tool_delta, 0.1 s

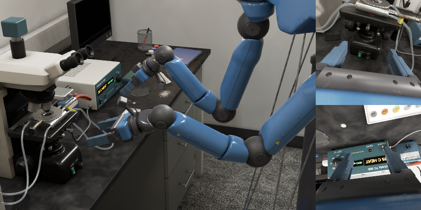R -148 811 1833, -68 70 23, -33 0 -95, 75. L -213 744 1337, -91 34 22, 23 0 97, 94. Camera 904, -1 44 90, 100 3 0

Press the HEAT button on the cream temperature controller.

R502499490500500500518 L500500500500500500500
